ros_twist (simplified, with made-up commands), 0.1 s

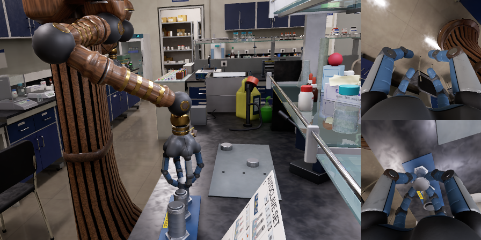R 350 -567 104, 1 0 -100, 27 -96 0, 40, tips 0 -30 178, 30 0 178, 1 30 178, -30 1 178. L -56 635 284, 0 0 -100, 90 -43 0, 60, tips 0 40 179, 39 0 178, 0 -39 178, -39 0 178. Base. Camera 307 -1538 606, 4 96 -27, 100 -6 -4

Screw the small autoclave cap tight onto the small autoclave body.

right_twist: {linear: {x: 0.000, y: 0.001, z: -0.009}, angular: {x: -0.03, y: 0.03, z: -0.09}}
right_gripper: {position: 0.026}
right_thumb: {thumb_x: -0.010, thumb_y: -0.140, thumb_z: 0.075}
right_index: {index_x: 0.195, index_y: -0.061, index_z: 0.135}
right_middle: {middle_x: 0.065, middle_y: 0.195, middle_z: 0.130}
right_ring: {ring_x: -0.190, ring_y: 0.070, ring_z: 0.125}
left_twist: {linear: {x: 0.000, y: 0.000, z: 0.000}, angular: {x: 0.00, y: 0.00, z: 0.00}}
left_gripper: {position: 0.059}
left_thumb: {thumb_x: 0.000, thumb_y: 0.000, thumb_z: 0.000}
left_index: {index_x: 0.000, index_y: 0.000, index_z: 0.000}
left_middle: {middle_x: 0.000, middle_y: 0.000, middle_z: 0.000}
left_ring: {ring_x: 0.000, ring_y: 0.000, ring_z: 0.000}
cmd_vel: {linear: {x: 0.000, y: 0.000}, angular: {z: 0.00}}
